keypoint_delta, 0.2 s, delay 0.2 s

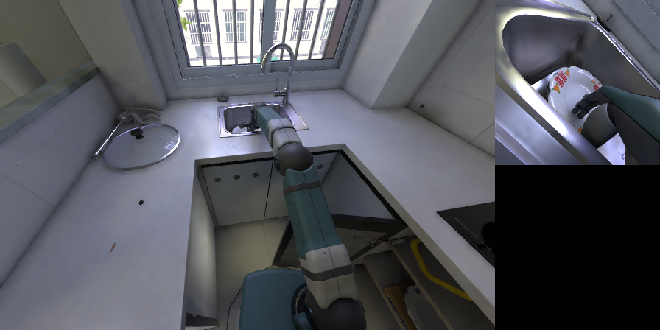R 22 572 744, 3 99 -14, -20 15 97, 46, tips 15 17 125, 24 77 125, 6 77 125. Base. Head 6 46. Camera 1272, 0 72 70, 100 0 0

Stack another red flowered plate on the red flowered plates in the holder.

R500507501499501502501500494t500503500i500497500m500498500 B500500500 E499500
